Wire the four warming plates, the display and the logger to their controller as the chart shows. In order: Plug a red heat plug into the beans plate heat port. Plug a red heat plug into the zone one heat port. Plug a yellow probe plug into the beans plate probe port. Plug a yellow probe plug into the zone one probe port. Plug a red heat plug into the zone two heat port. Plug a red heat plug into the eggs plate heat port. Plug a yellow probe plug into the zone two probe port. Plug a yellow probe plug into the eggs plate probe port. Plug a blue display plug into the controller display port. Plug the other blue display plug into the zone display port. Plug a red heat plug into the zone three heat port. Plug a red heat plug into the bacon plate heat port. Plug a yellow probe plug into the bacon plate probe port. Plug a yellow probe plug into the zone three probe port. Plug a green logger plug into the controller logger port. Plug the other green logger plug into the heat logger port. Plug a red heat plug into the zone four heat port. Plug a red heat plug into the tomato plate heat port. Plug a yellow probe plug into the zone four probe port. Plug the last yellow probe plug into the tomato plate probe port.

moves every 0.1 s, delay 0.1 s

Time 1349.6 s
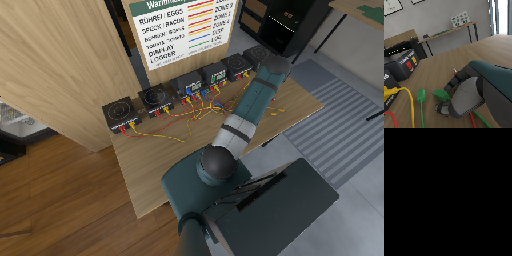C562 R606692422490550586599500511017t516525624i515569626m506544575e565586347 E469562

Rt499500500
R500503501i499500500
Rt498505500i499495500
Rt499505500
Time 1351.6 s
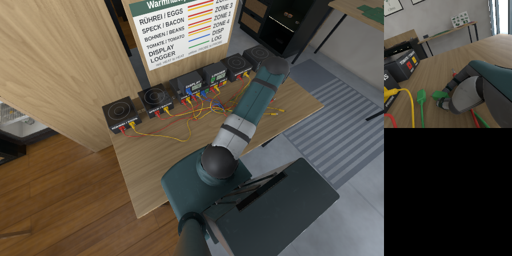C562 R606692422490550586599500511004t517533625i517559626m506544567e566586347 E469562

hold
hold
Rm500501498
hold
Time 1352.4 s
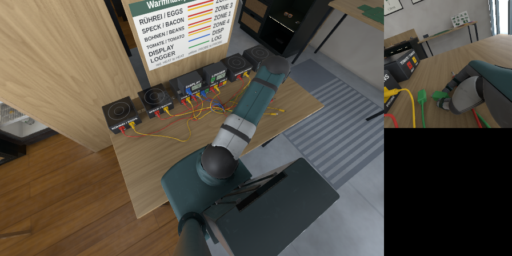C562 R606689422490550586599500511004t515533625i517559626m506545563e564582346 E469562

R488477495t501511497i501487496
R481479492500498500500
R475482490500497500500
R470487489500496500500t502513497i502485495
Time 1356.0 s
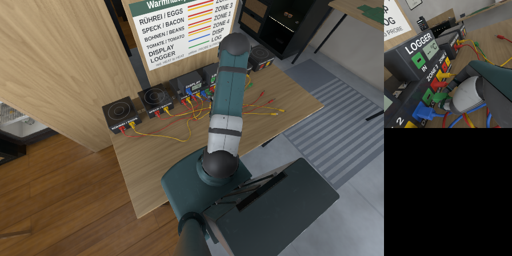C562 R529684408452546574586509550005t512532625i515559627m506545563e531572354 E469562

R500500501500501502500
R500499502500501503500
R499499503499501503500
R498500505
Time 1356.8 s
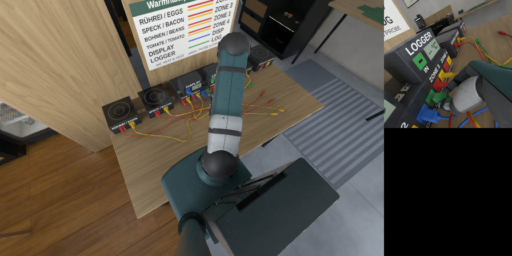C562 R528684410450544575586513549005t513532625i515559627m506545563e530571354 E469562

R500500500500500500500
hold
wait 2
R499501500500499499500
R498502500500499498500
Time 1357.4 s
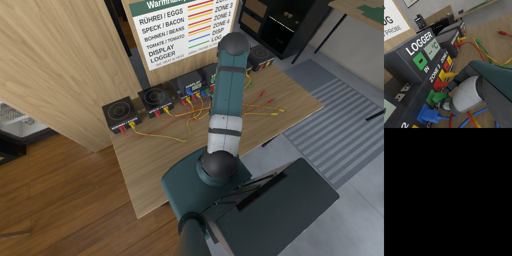C562 R528684410451545575586513549005t513532625i515559627m506545563e530571354 E469562

R497501502500499499500
R497500504
Rt502513496i502486495
Rt503515495i503484494
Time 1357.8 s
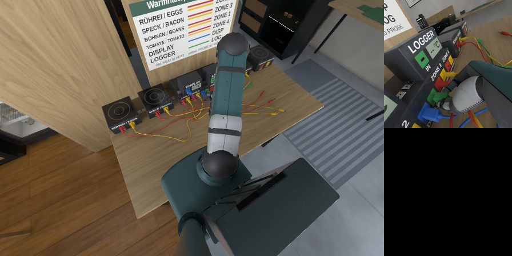C562 R527684411450545574586512551005t514532625i515559627m506545563e529572354 E469562

Rt503517495i503482494
Rt503519494i504480493
Rt503520493i504478492
Rt503522492i503476490
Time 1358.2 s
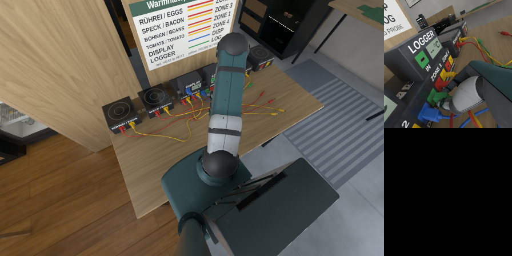C562 R528684411450545574586512550003t514534625i520559627m506545563e529572354 E469562

Ri500476490
hold
hold
R499500499
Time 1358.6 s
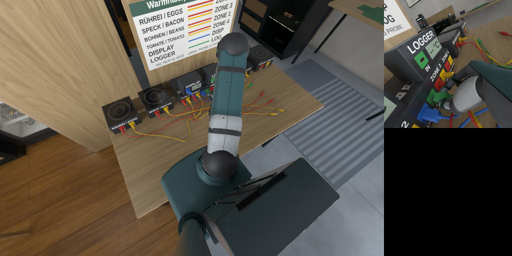C562 R528684411450545574586512550003t512534624i521559627m506545563e529571354 E469562

R500500496
R501500495500500500500
Rt505515496i498482493
Rt505510498i497487496
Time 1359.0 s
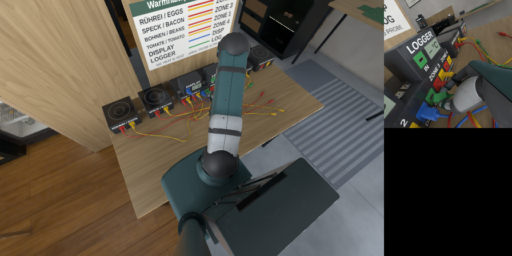C562 R528684409451546574586511550002t511535624i521558627m506545563e530571354 E469562

hold
Rt505512497i501486495
hold
hold
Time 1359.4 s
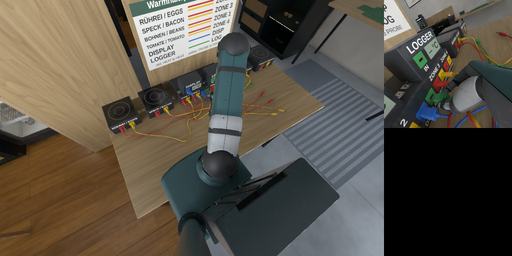C562 R528684409451546574586511550005t512532625i516559627m506545563e530571354 E469562

hold
hold
R501501500502501501500
R501501499504501502500
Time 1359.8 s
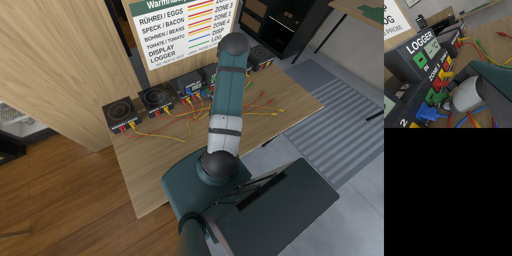C562 R528684409451544575586511550005t512532625i516559627m506545563e530572354 E469562

R501502499506502503500
R502502499507502504500
R502502499506502504500
R501501499505501502500
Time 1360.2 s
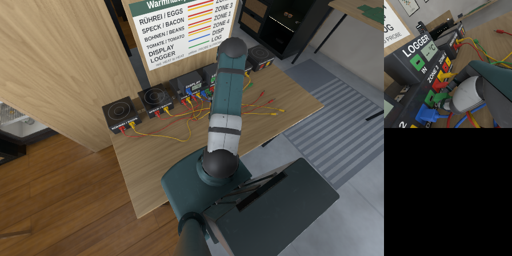C562 R529684409451535580587511548005t512532625i516559627m506545563e530578357 E469562

R500500499503501501500
hold
hold
R499501501500500500500
R498501502
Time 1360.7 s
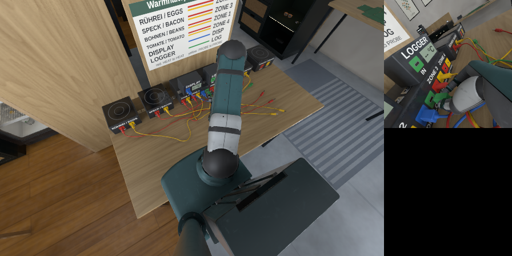C562 R529684409451532581587511548005t512532625i516559627m506545563e530579358 E469562

R498501502500499500500
R498500503
hold
hold
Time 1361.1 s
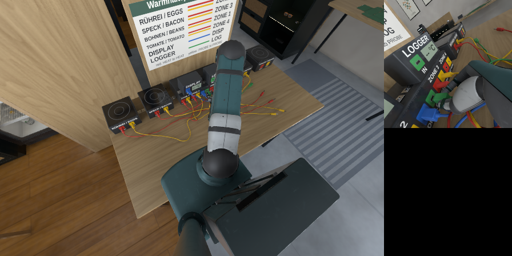C562 R528685410451533581587511549005t512532625i516559627m506545563e530579358 E469562

hold
R498500502
R497500504
R498500504
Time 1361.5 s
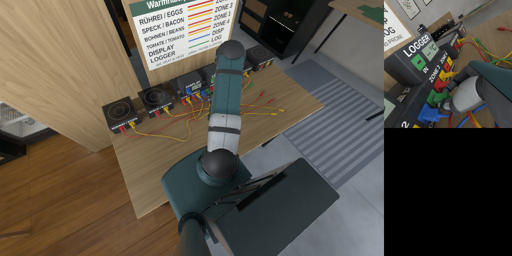C562 R528685411450533580586511549005t512532625i516559627m506545563e530579358 E469562

Rt504515496i503484495
R499501502t504517495i503482494
Rt504519494i503480493
Rt505524492i504475490
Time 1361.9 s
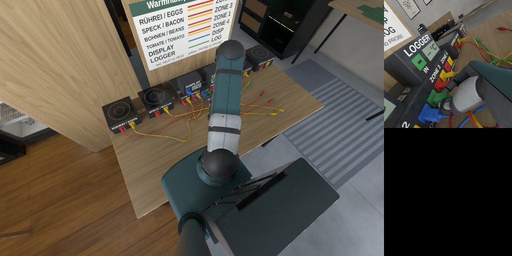C562 R528685411450533580586511549004t512533625i516559627m506545563e529579358 E469562

R498500503t507534486i507466483m500500501
R497500503500499500500t507536484i507463481
R497500504i508463480
R496501504t508536483m500500499
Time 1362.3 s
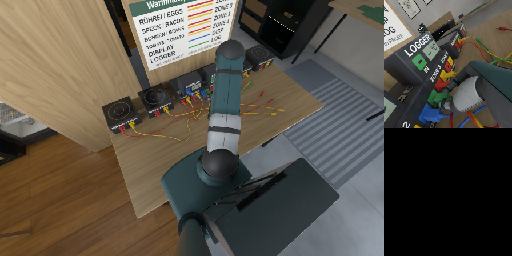C562 R527685411450533580586511549003t511534625i516559627m506545563e529579358 E469562

R496501504
hold
hold
R499500501t508532486i507465483
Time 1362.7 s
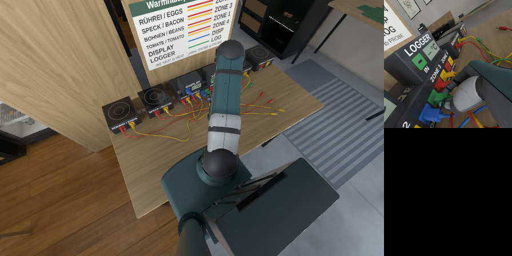C562 R527685411450533580586511550003t511534624i516559627m506545562e529579358 E469562

R501500498500500500500t507529488i506468485
R501500498500501501500t507528489i506470486
R500500498499501503500t506527490i505471487
Rt506523492i505474490
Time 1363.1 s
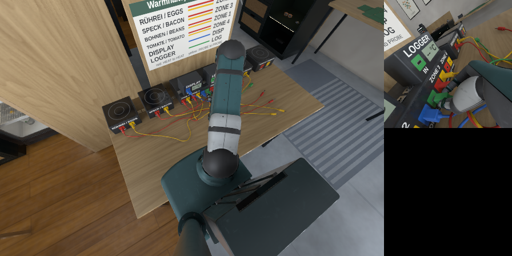C562 R528684410450532581587512549003t511534625i516559627m506545562e530579358 E469562

Rt505516496i503482494
R500500500499500501500t505513496i503485495
R501500500499501502500
Rt504514496
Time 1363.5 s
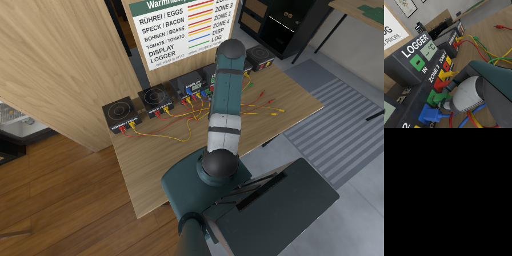C562 R528684410450533580587515548004t512533625i516559627m506545562e530578357 E469562

R500500500
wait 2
R499500501t504519494i502481493m500500501
R499500503t504520494i502479492
R498500504500499500500i503479492
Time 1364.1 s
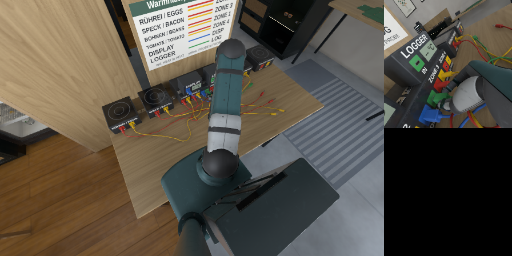C562 R528684410450532580587515548004t512532625i515558627m506545563e530578357 E469562

R498500504t505522493i504477491
Rt506525491i505474489
Rt506529489i505471487
Rt507531487i503468484m500500499
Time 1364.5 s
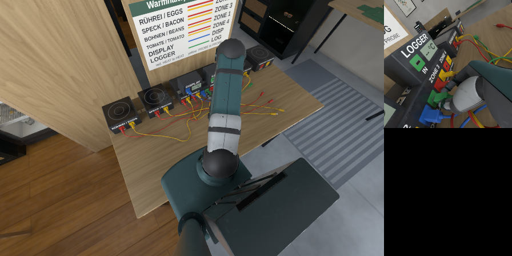C562 R528685411450533580586515548003t511534625i518558627m506545563e529578357 E469562

Rt508534485i506465482
Rt508537483i507462480
R497501501
R496501501
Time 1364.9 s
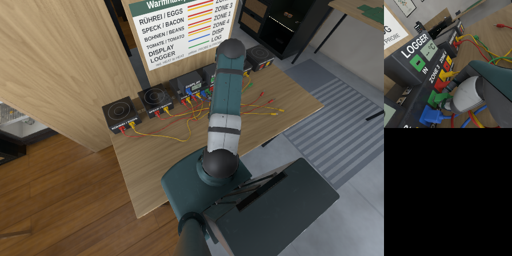C562 R528684411450532580586515548003t510534624i516558627m506545562e529578357 E469562

R495501502
R495501503
hold
hold
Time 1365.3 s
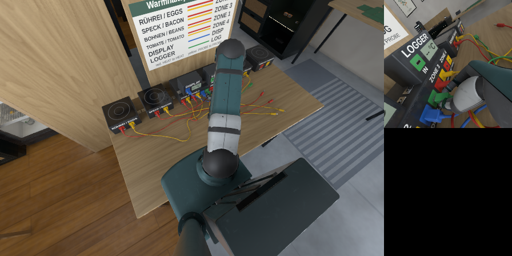C562 R527685411450532580586516548002t509535624i516559627m506545562e529578358 E469562

R497501501t509531487i506466483
R499500500t508528489i505469486
R500500498500500500500t508525491i505471488
R501500497t507524492i504473489
R500500498500500500500t507523492i504474490
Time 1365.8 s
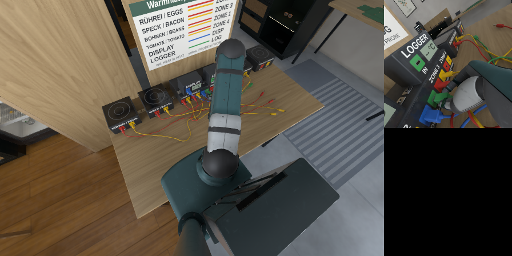C562 R528684411450532580587515548003t510534625i516559627m506545562e530578357 E469562

Rt507520494i504478492
Rt506515496i502484495
Rt505512497i499486495
Ri496487495
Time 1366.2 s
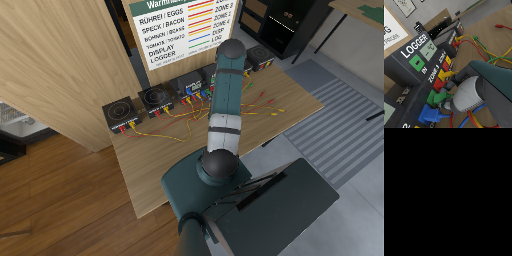C562 R528684410450533580587515548003t510533625i520558627m506545562e530578357 E469562

hold
Rm500500501
hold
hold
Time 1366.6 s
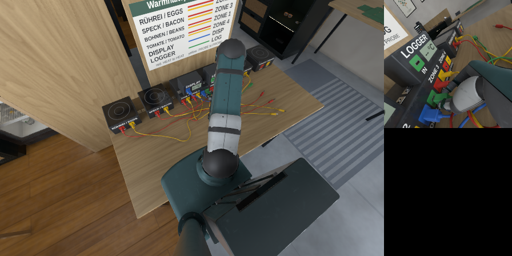C562 R528684410450532580587515548005t511532625i515559627m506545562e530578357 E469562

hold
hold
hold
hold
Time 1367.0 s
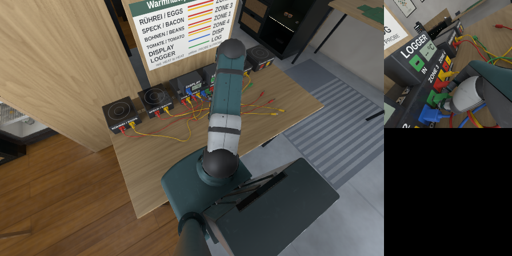C562 R528684410450532580587515548004t512532625i515559627m506545563e530578357 E469562

hold
hold
hold
hold
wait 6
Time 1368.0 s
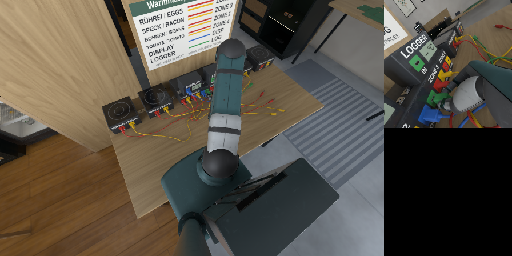C562 R528684410450532580587515548005t512532625i515559627m506545563e530578357 E469562

hold
hold
hold
hold
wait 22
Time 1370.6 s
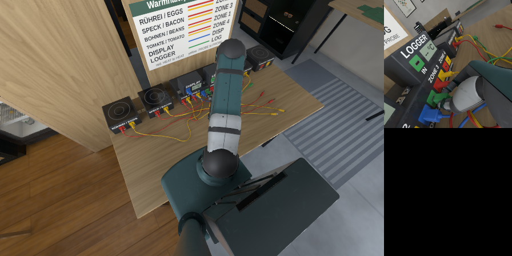C562 R528684410450532580587515548005t512532625i515559627m506545563e530578357 E469562

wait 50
Rt504514496i503485495
R500500501t504515496i503484495
R500500502501499498500
R500500502502499497500
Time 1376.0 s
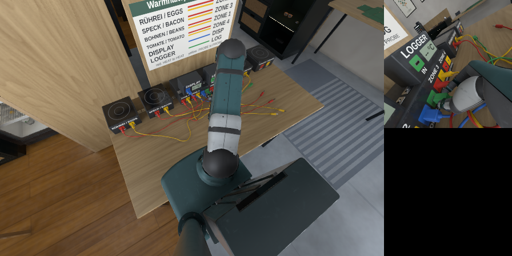C562 R528684410450533580587515548005t513532625i517559627m506545563e530578357 E469562

hold
R499500502t504517495i502482494
R498500502500500501500t504519494i502480493
R498500502499500503500t504521494i503478492
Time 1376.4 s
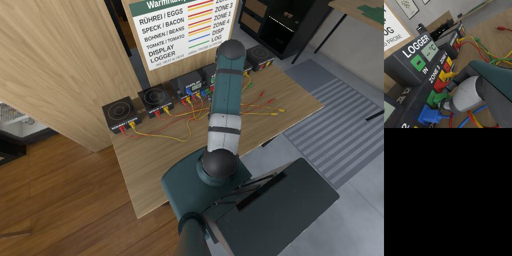C562 R528684411450533580587512549004t512532625i516559627m506545563e530579358 E469562

R498501502498501503500t504523493i504476491
R499501502499500502500t505524492i505475490
R499500503t506525491i503473489m500500499
Rt506524491
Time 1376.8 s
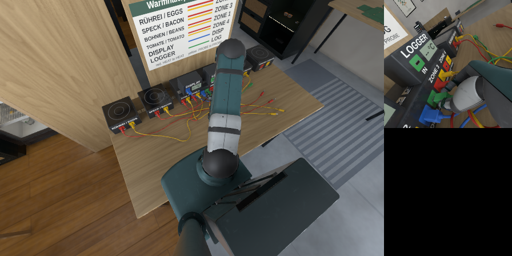C562 R528685411450532580586516548003t511534625i518559627m506545563e529578357 E469562

R498500502501499499500
hold
hold
R497501504t507528489i506470487
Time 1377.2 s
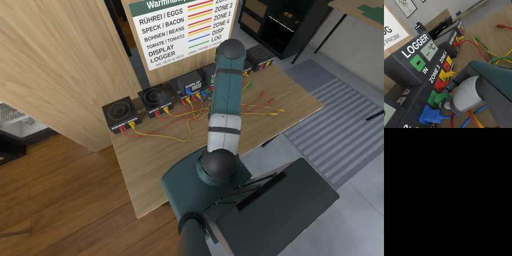C562 R528684411450532580586515548003t511534625i515559627m506545562e529578358 E469562

R496501505t508536484i508462481m500500501
R496501506t509537483i508461479
R495501507500499500500
hold
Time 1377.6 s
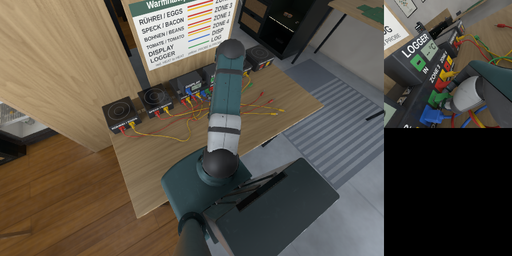C562 R527685412450532580586515548002t510535625i516559627m506545563e529578358 E469562

hold
hold
R495501506
R494501508
R493501509500499500500
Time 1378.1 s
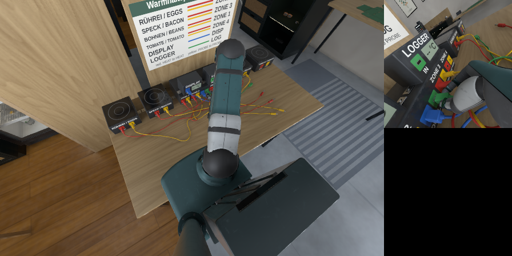C562 R527685412449532580586515548002t510535625i516559627m506545563e529578358 E469562

R492501509500498500500
R492501510
R492502509
R493501508
